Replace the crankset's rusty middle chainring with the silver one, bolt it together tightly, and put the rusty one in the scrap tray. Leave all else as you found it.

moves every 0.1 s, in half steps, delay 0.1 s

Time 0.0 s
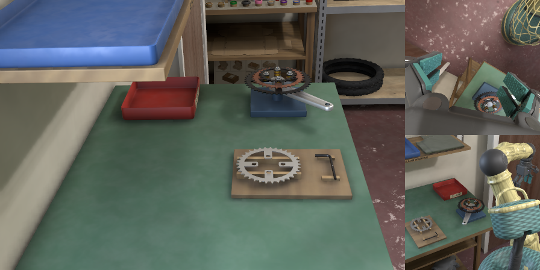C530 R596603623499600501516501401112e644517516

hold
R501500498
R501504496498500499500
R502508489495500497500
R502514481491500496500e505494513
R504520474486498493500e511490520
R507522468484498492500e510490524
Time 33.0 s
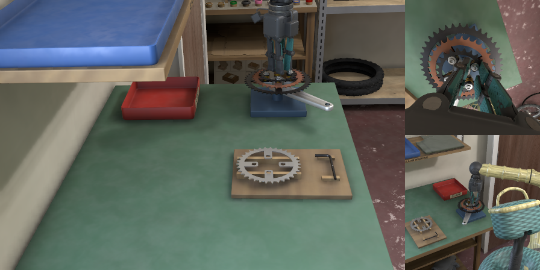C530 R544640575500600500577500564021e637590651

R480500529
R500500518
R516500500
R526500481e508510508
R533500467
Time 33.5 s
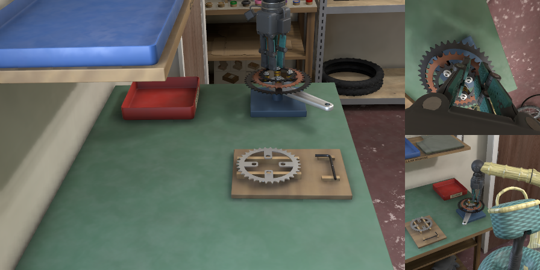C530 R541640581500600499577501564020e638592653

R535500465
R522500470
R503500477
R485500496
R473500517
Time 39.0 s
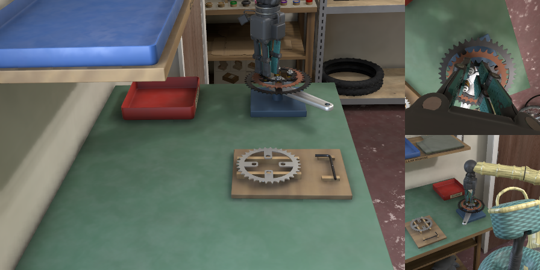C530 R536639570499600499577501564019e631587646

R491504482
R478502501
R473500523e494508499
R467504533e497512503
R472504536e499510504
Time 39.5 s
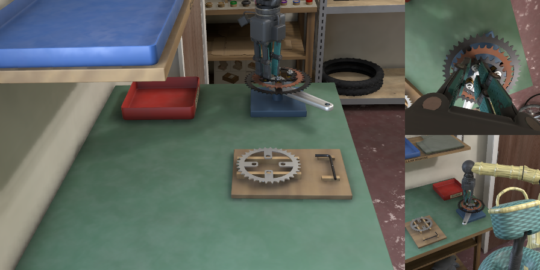C530 R535639568500600500577500564019e629586644

R489504530
R507504519
R522502497
R529500474
R535502465
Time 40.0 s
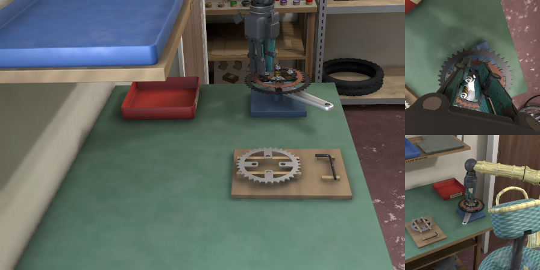C530 R533640573499600499577501564020e630587646

R531502466
R514502472
R494502483
R480500503
R472500521
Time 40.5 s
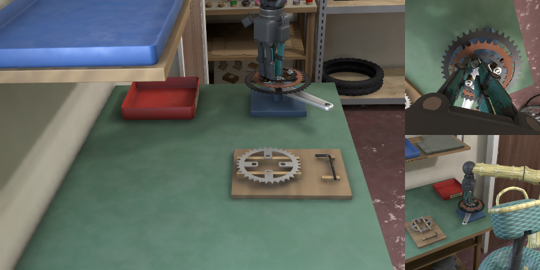C530 R537640566499600500577501564019e629585645

R467502533e496510501
R469504534e497514503
R488504528
R508506517
R522504497
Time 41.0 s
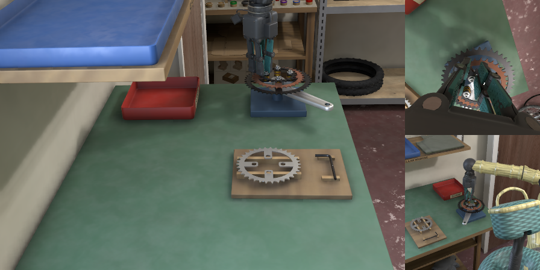C530 R531639573500600499577500564019e629587644

R527500477
R535500465
R533500465
R514500472
R496500483
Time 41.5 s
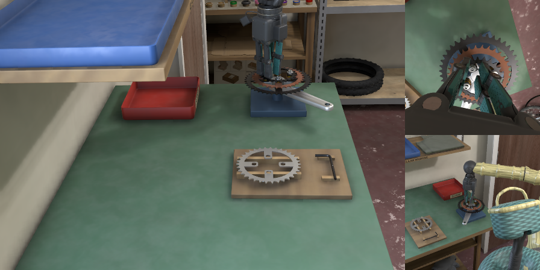C530 R537640568499600500577501564020e631586646

R482500500
R472500521
R467500533e494510501
R469500532
R482500521
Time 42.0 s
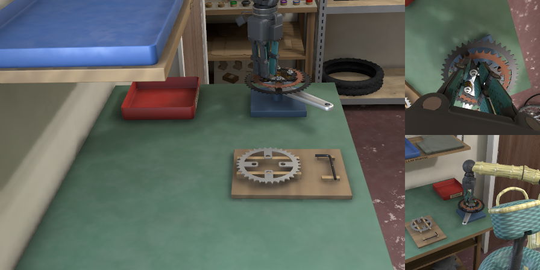C530 R533640571501600500577500564021e629586644

R497500511
hold
hold
hold
R505500503
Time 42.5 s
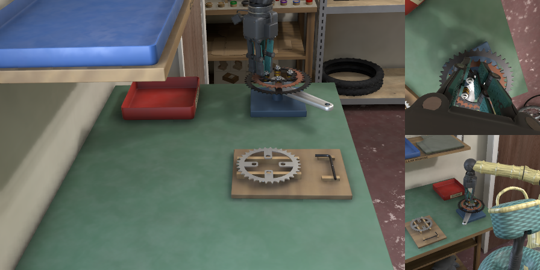C530 R531640574500600499577501564019e629587645

R509500504
R518500489
R528500473
R537500464
R533500465
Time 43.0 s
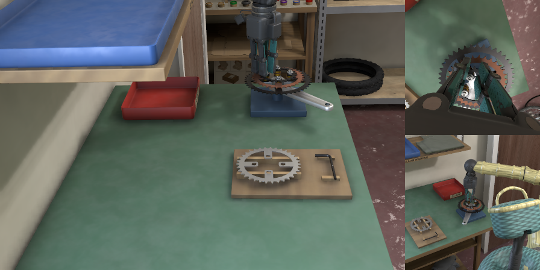C530 R534640572499600499577501564020e630587646

R514500472
R497500480
R480500501
R473500523e493508498
R467500533
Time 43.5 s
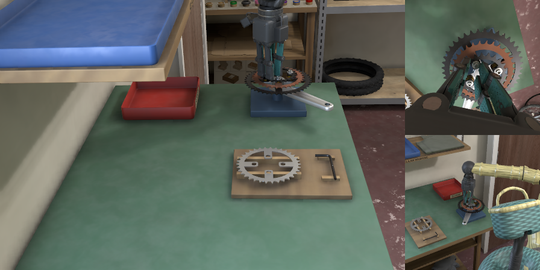C530 R536640567500600500577500564021e629585644

R468500530
R483500525
R504502516
R520500497
R530500478
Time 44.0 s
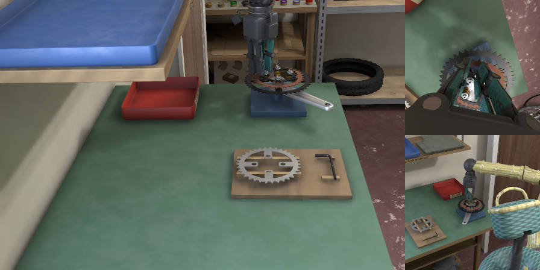C530 R532640574500600499577500564019e629587645

R533500465
R532500463
R514500472
R494500483e486500491
R478500503
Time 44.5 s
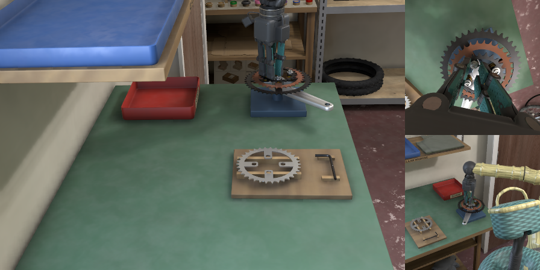C530 R538640567499600500577501564019e630586645

R473500523
R468500530
R472500529
R487500524
R506500515
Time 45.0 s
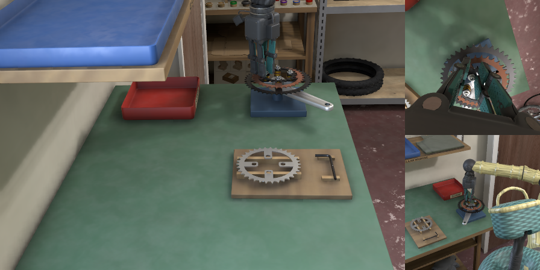C530 R532640572500600499577500564020e629586644

R521500495
R529500476
R533500465
R533500465
R526500473e500502500
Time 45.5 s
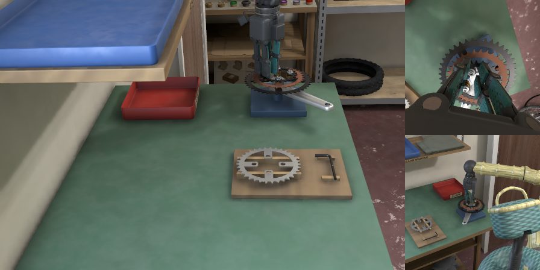C530 R536640569499600499577501564020e630586646

R522500478
R525500475
R531502468
R535502465
R528504464
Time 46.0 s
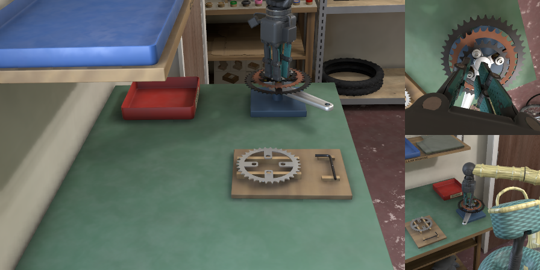C530 R542639562499600499577501564019e631586646

R511504470
R491504482
R478502503
R473500523e494510501
R466502531
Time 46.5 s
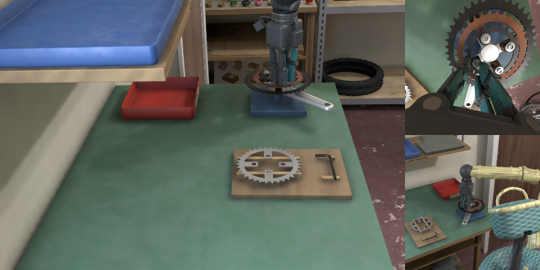C530 R544640558500600500577500564020e629583643

R471504532
R488504528
R507504519
R520504499
R529500476
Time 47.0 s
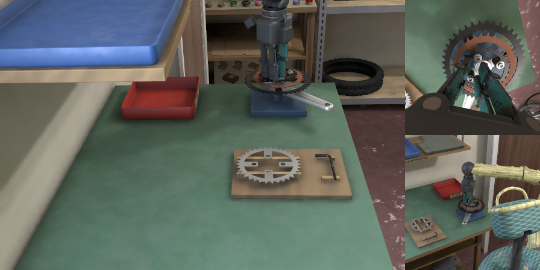C530 R540640564500600499577500564019e630586645

R533502465
R529502466
R514502472
R494502483
R478502503e488504493
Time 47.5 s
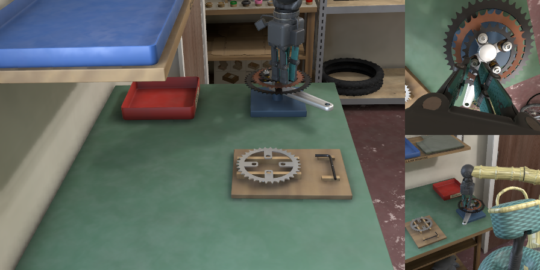C530 R546640557499600500577501564019e630584644

R472500521e494512501
R468502530
R468502530
R482502521
R495502512
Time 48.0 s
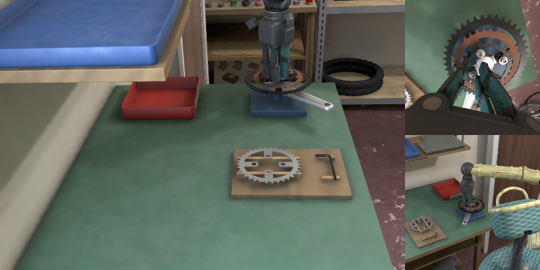C530 R540640563501600500577500564020e629585644

hold
R500500502
hold
hold
R505500503
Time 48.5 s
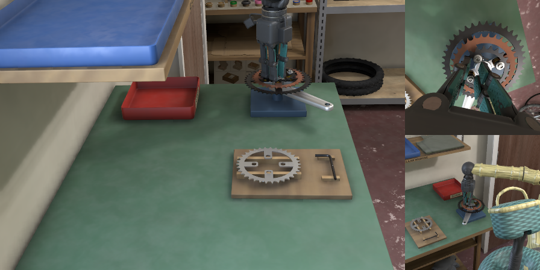C530 R539640564500600499577500564019e629586645

R511500503
R518500489
R528500473
R535500465
R531500466
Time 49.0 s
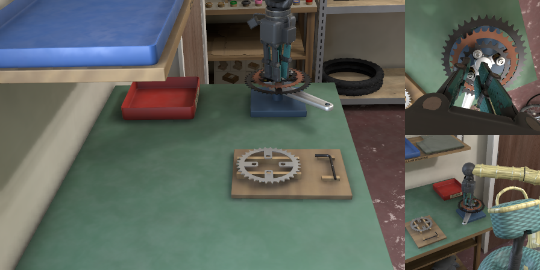C530 R542640562499600499577501564020e631586645

R516502471
R496500483
R480500503
R472500521e494510499
R466500531
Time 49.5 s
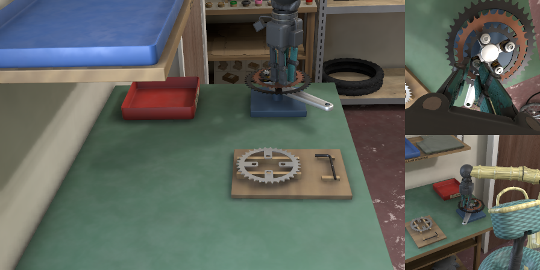C530 R544640558500600500577500564020e629583643

R469502532
R487502524
R505502513
R519500495
R528500479
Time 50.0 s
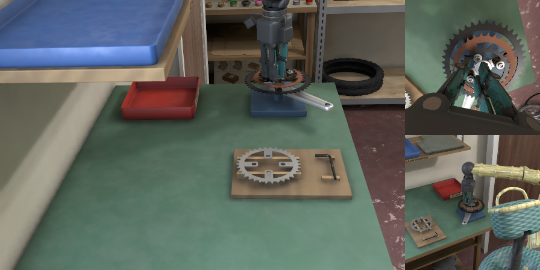C530 R540640564500600499577500564019e630586645

R533500465
R532500463
R515500470
R496500483
R481500505e488506495
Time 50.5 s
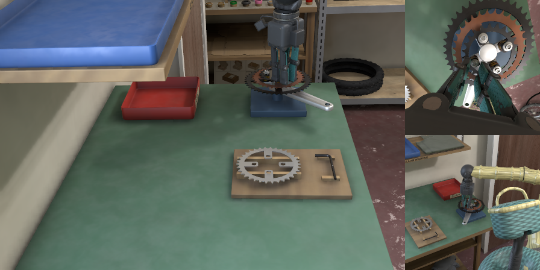C530 R546640557499600500577501564019e630584644

R473500523
R466500531
R468500530
R486500526
R504502516
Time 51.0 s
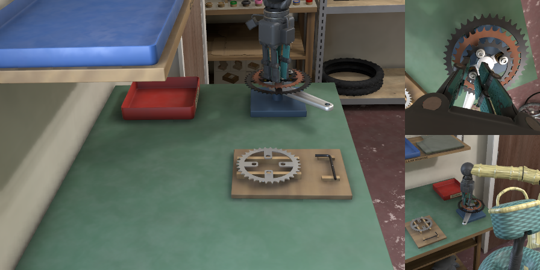C530 R540640563501600500577500564020e629585644

R521500495
R529500476
R533500465
R531500468
R517500475
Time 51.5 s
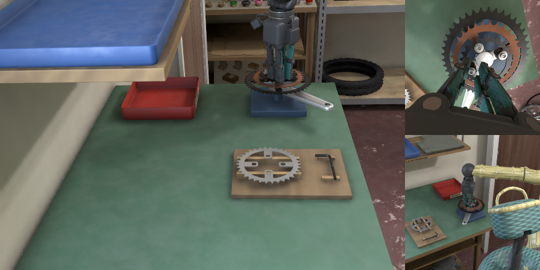C530 R544640560499600499577501564020e631585645

R503498487
R497498495
hold
hold
hold
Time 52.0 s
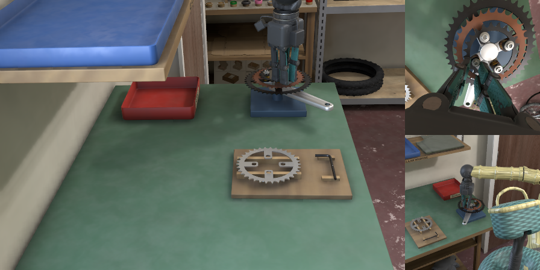C530 R545640557500600500577500564019e630584644

R501482498500500500540e500502500
R500466502500506500540
R496474517500534500540
R493490532500564500540
R492500543500580500540e518502514
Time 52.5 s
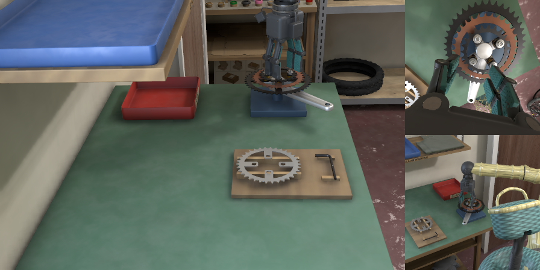C530 R545635560500600499587501549067e631583644

R492500543500580500533e516506515
R492500535500566500500e513502509
R495500524502548501500e510500506
R498498511502526501500
hold
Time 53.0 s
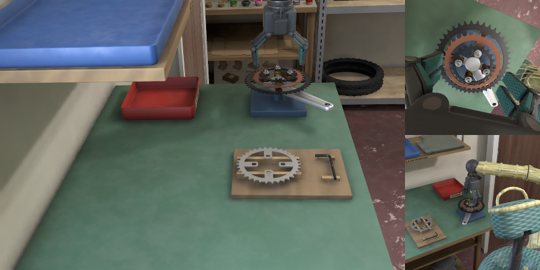C530 R543635569499600499600501492109e635583647

hold
hold
R501522498
R501542498
R500544498
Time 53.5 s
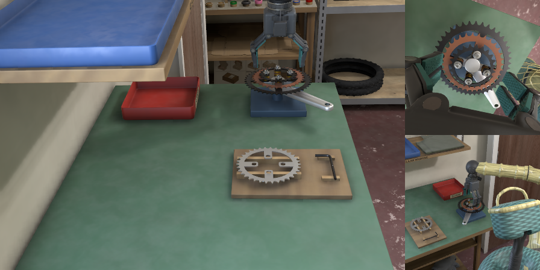C530 R543638569499600500600501491109e635584647

R500532500
R502518500
hold
hold
hold
R500498498500500500485
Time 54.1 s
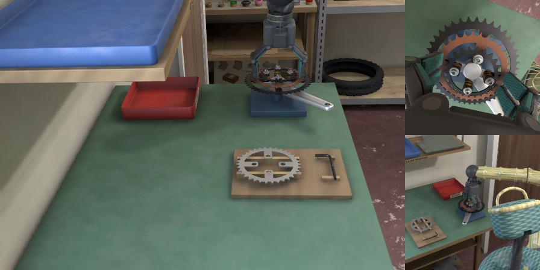C530 R543644569499600500600501491109e635586648

hold
hold
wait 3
R502498500
R502494500
R501492498
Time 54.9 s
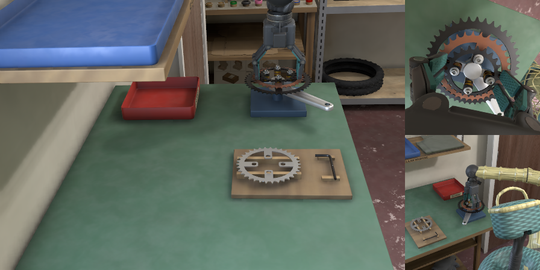C530 R543644569499600500600501491099e635586648

R500490498
R500490498
R500488498
R500486500
R502486500
